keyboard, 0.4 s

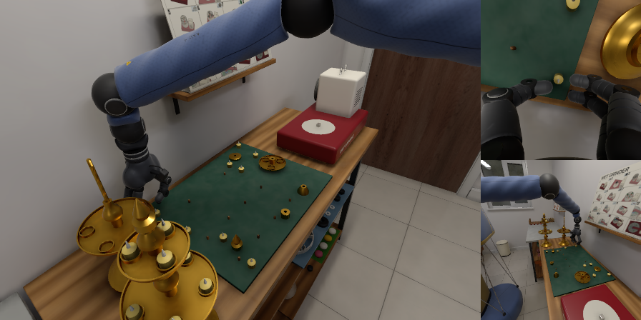R -284 540 554, -1 100 0, -46 -1 -89, 26, tips 0 -25 159, 15 24 160, -15 23 160. Base. Camera 1373, -3 57 82, 100 5 0

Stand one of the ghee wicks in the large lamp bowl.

> d2 f25 w7 x1
